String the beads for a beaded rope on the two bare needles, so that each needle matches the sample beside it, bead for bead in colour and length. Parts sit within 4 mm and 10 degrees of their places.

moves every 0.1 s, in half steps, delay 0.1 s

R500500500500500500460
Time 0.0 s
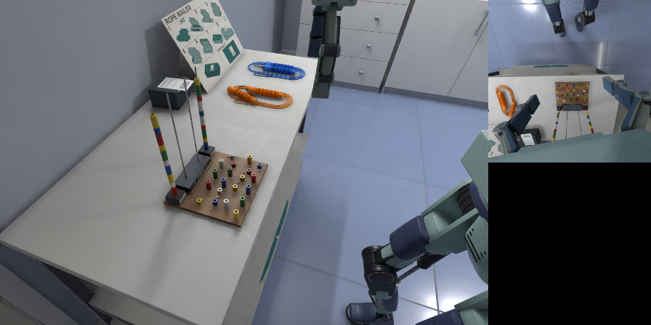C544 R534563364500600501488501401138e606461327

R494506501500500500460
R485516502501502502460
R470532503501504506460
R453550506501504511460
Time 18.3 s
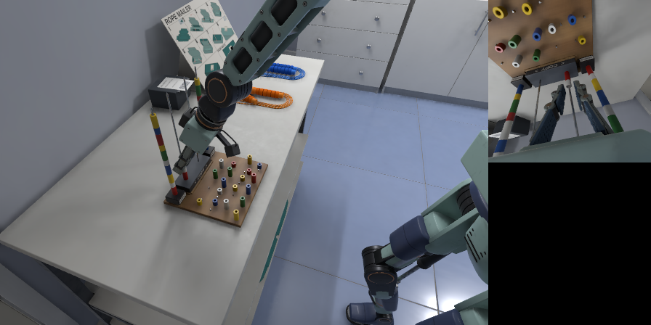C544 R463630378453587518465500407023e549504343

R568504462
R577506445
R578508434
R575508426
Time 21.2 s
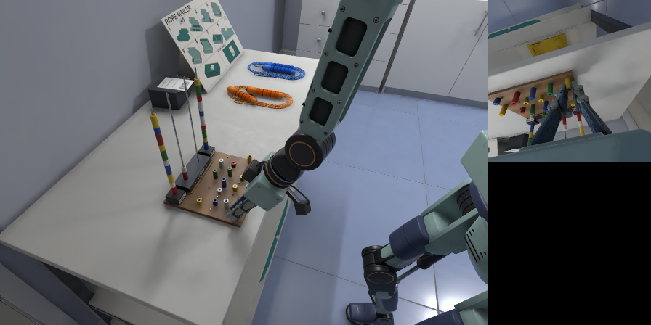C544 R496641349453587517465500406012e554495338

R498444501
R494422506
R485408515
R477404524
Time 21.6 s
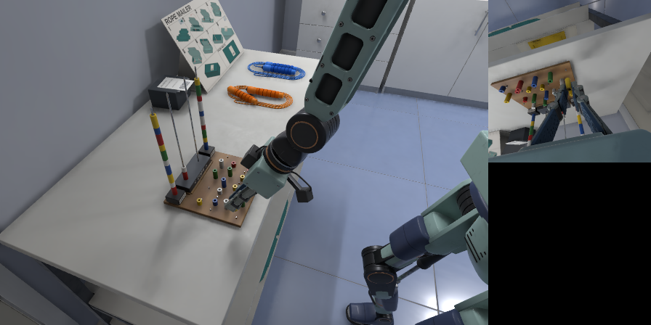C544 R495627350453586517465500406012e563484333

R467404532
R462406535
R460406536
R462408535
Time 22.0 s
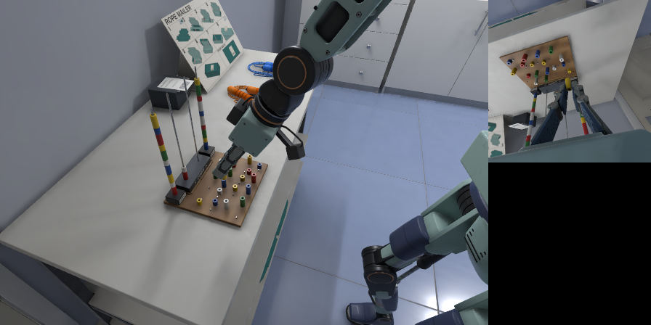C544 R488605356453587517465499406012e572476325

R461406538
R463408537e514490476
R463408537
R460410536
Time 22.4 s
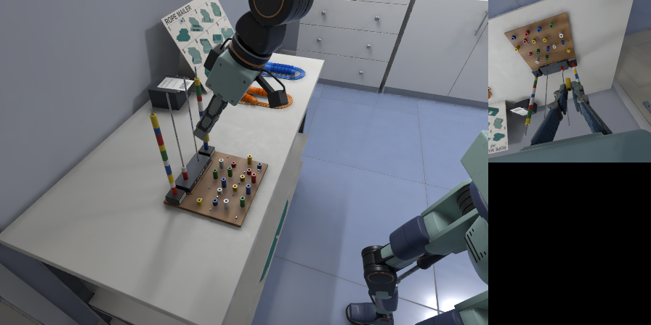C544 R481587364453587517464499407012e576473321

R460424539
R455438539
R448466538
R445488537
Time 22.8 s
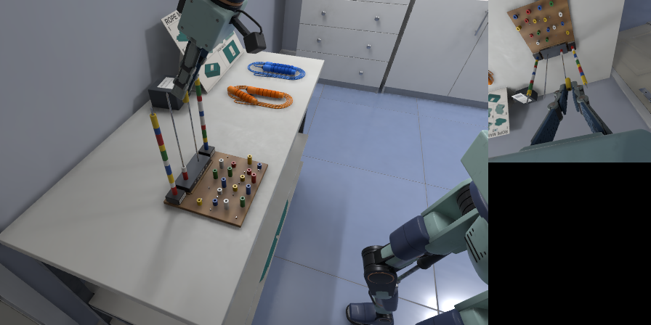C544 R472569372454587518464500407012e575474321

R457502529
R473506517
R489504509
hold
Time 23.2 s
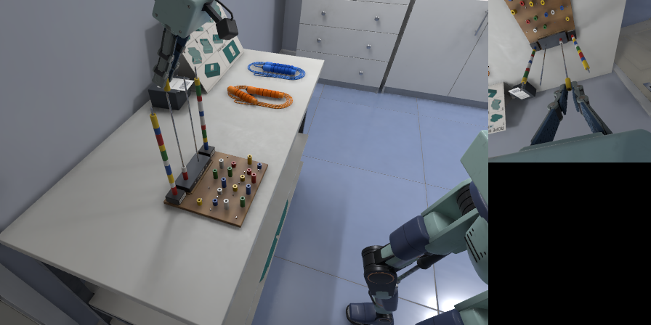C544 R462569378454587518464500407012e567480325

hold
hold
R499506498
R499514498
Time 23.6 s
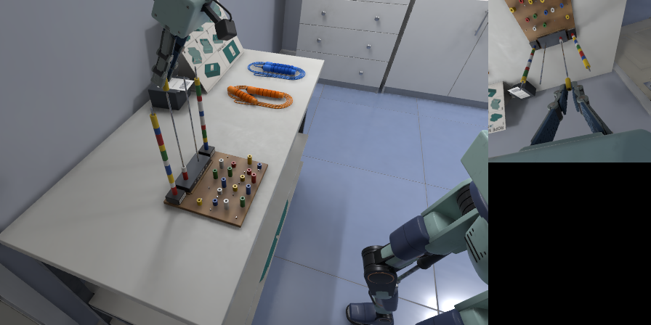C544 R462569378453587518464500407012e567480325

R500518500
R503522501
R502538499
R500556500
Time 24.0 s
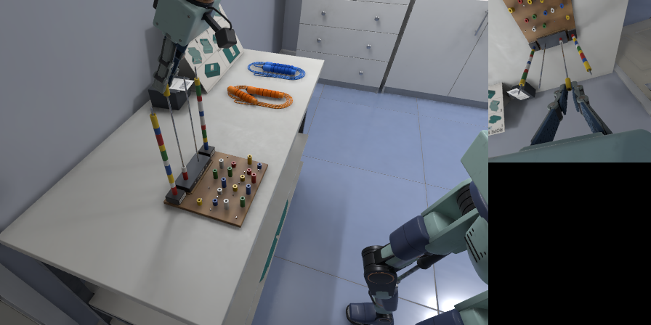C544 R462573378453587518464500407012e565481326

R498578501
R500596500
R500604500
R501606502
